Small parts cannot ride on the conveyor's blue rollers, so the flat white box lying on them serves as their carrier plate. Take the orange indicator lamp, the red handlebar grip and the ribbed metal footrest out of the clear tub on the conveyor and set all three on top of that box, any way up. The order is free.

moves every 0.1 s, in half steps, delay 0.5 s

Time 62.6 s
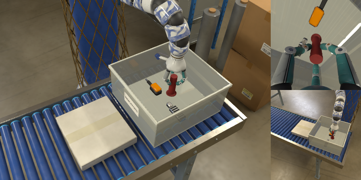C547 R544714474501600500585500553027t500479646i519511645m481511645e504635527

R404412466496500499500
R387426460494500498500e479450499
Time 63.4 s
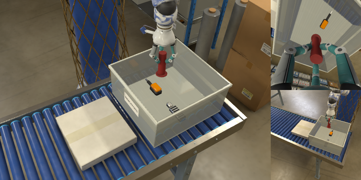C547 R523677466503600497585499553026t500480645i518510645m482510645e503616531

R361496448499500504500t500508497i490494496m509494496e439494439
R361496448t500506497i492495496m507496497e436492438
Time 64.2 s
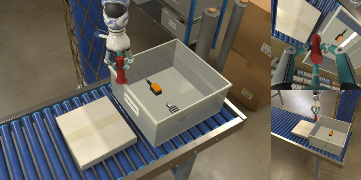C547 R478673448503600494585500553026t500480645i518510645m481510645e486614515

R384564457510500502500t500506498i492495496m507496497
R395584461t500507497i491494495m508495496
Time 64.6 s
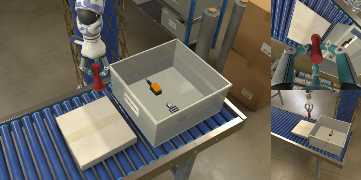C547 R456674440501600495585501553026t500479645i519510646m481511645e473616503

R461622490e444578501
R482614497e460568504
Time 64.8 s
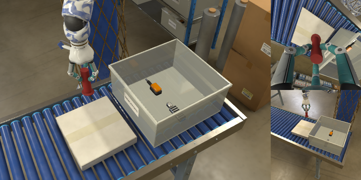C547 R446678436500600499585501553026t500479645i519510646m481511645e464618497

R493586502e474550507
R502550505e489526507
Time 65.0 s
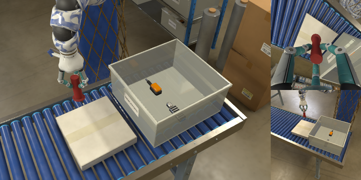C547 R438686432500600501585500553026t500479646i518510645m481510645e456623494

hold
R503506503
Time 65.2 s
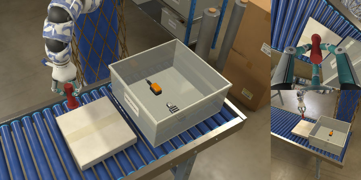C547 R432695430500600501585500553026t500479646i518510645m481510645e450630493

Rt500505498i495496498m505497498
hold
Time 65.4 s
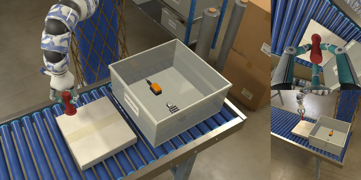C547 R430705430500600501585500553025t500479646i518510645m482510645e447635493

R501498503
R501512503i494496497
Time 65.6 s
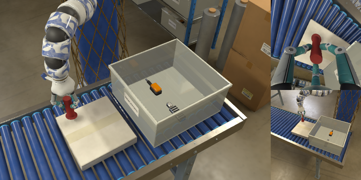C547 R430709430500600501585499553025t500479646i518510645m482510645e447636494

R499526502
R499532502
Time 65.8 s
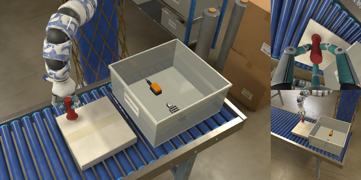C547 R431709430500600501585499553025t500479646i518510645m482510645e447636494

R499528502
Rt500507497i492495496m507495496
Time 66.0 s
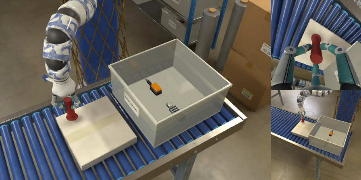C547 R431709430500600500585499553026t500479646i519510646m482510645e447636494

R499506502t500505498i494496497m505496497
hold
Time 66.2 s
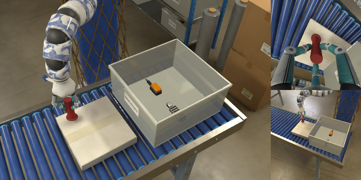C547 R431710430500600500585500553026t500479646i519510646m481510646e446637494

hold
hold
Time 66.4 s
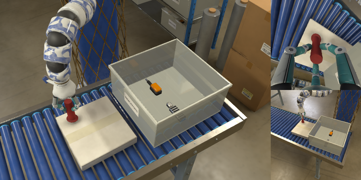C547 R431714430500600501585499553026t500479646i519510645m481510646e445639494

R501498503t500503499i497498499m503498499
Rt500501500i499500500m501500500
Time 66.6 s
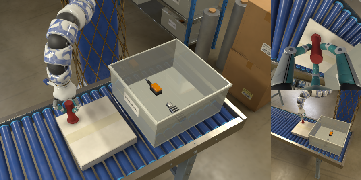C547 R431715430500600501585499553026t500479646i519510645m481510645e445639494

Rt500498500i502501500m498501500
Rt500496500i504502500m496502500
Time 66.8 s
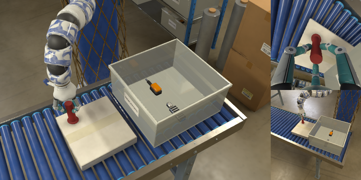C547 R430715430500600500585499553026t500479646i519510645m481510645e445639494

Rt500489500i509505500m491505500
Rt500489500i508505500
Ri506504501m494504501
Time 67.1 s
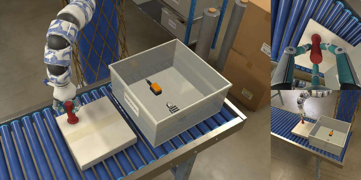C547 R431715430500600500585499553027t500479646i519511646m481510646e445639494

hold
hold
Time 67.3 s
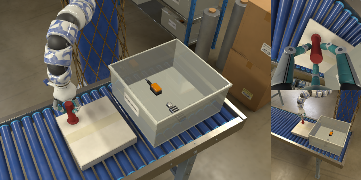C547 R431715430500600500585499553031t500477646i521512646m479511646e445639494

hold
R501464503t500488501i511507500m489507500
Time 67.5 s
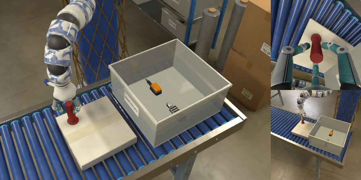C547 R431715430500600500585499553045t500469646i527515646m473515646e445639494

R503430503t500487501m488507500
R514394509t500490500
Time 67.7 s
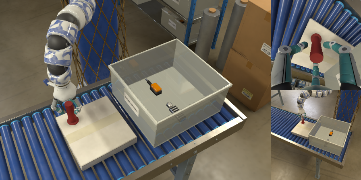C547 R431715430500600500585500553051t500466646i529517647m471516646e445639494

R531382520
R564396539i502501500e578442525
R597422555e598448545
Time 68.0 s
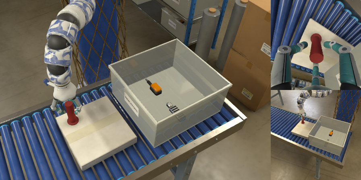C547 R431714430500600500585499553056t500463646i531518647m469518647e445639494

R621456571502500501500
R630478576
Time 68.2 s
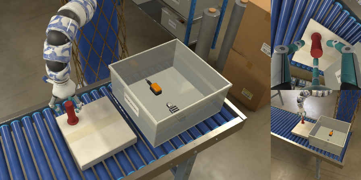C547 R431707430500600500585500553074t500454647i539523647m461522647e448636494

R633490577
R633496579e598484581
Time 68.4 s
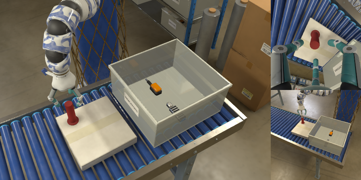C547 R434697432500600499585500553077t500453646i540523647m459523646e453631495

R635498580e590482585
R635500580e584482585
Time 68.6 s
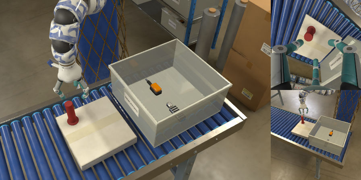C547 R443693437501600499585500553077t500453646i540523647m459523646e462627500

R635498580
R633500579
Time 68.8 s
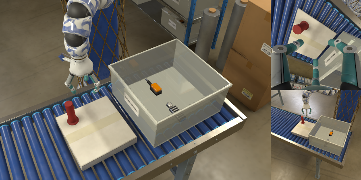C547 R454692443500600499585500553077t500453646i540523647m459523646e471626507

R631500579
R632500577e564500575
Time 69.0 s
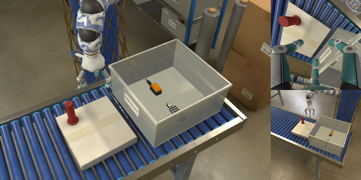C547 R464692449500600499585500552077t500453646i540523647m459523646e479625514

R630504576
R624512574
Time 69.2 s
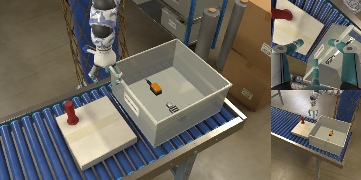C547 R473692453500600499585500553077t500453646i540523647m459523646e482624517

R622526573
R621540571
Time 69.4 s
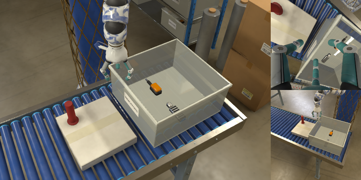C547 R486692461500600500585500553077t500453646i540523647m459523646e491623527

R614560566
R603582562
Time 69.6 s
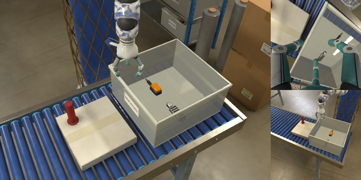C547 R496692467500600500585500553077t500453646i540523647m459523646e496623533

R583606552
R560624539
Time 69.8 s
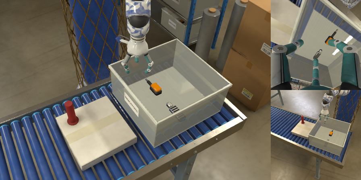C547 R506694473500600500585500553077t500453646i540523647m459523646e499624539

R537624527
R517612517
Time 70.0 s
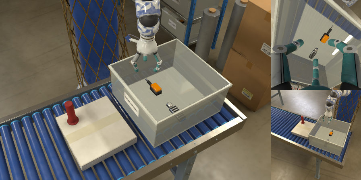C547 R516698478499600500585501553077t500453646i540523647m459523646e502626543

R507578509
Re484554498
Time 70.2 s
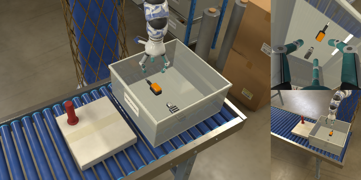C547 R522703481499600500585501553077t500453646i540523647m459523646e502628544

hold
hold
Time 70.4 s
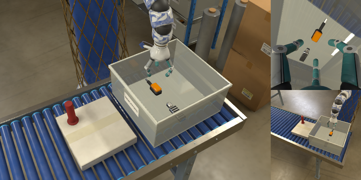C547 R527716485498600500585501553077t500453646i540523647m459523646e502636545

hold
hold
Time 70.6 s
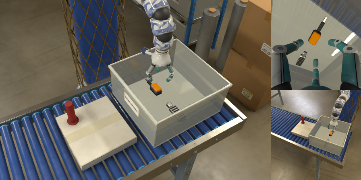C547 R529724486499600500585501553077t500453646i540523647m459523646e500641544

hold
R499526502
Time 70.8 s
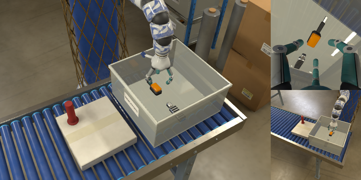C547 R528726486500600500585500553077t500453646i540523647m459523646e499644544

R500552500
R500574500
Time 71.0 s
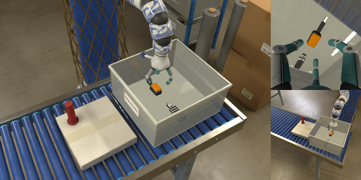C547 R528726486500600500585500553077t500453646i540523647m459523646e499645544

R499580502
R499568504
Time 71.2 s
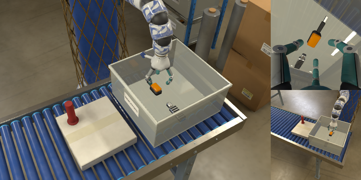C547 R528726486500600500585500553077t500453646i540523647m459523646e499645544

R499550502
R500530504
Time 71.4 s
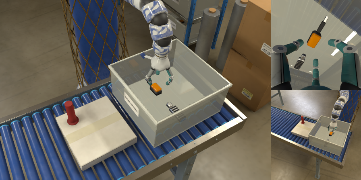C547 R528730485500600500585500553077t500453646i540523647m459523646e498647543

R500514504
hold
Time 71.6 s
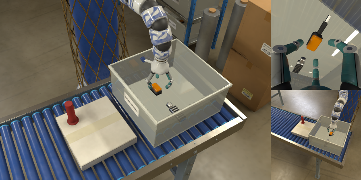C547 R529736485499600500585500553077t500453646i540523647m459523646e497650541

hold
hold
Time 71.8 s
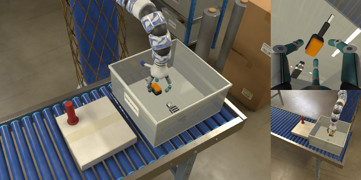C547 R528741485500600500585500553077t500453646i540523647m459523646e495653540

Rt500512500i490494500m510494500
hold
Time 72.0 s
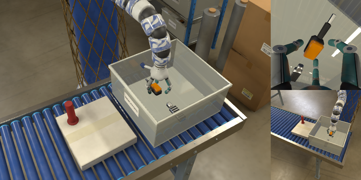C547 R528743485500600500585500553077t500453646i540523647m459523646e495654540

Rt500512500i490494500m511494500
Rt500507500i493496500m507496500
Rt500503499i495497499m504498499
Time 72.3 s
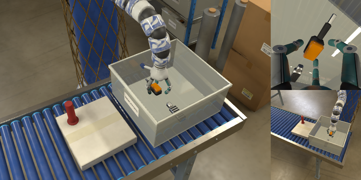C547 R528743485500600500585500553077t500453646i540523647m459523646e494654540

Rt500508497i491494496m509494496
Rt500512496i487491495m513491495
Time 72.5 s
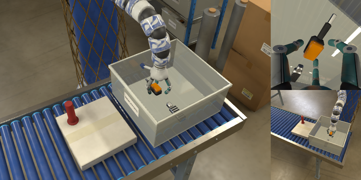C547 R528743485500600500585500553067t500459647i536521647m463521647e494654540

Ri490492496m511491496
R500484500t500515496i492491497m508491497
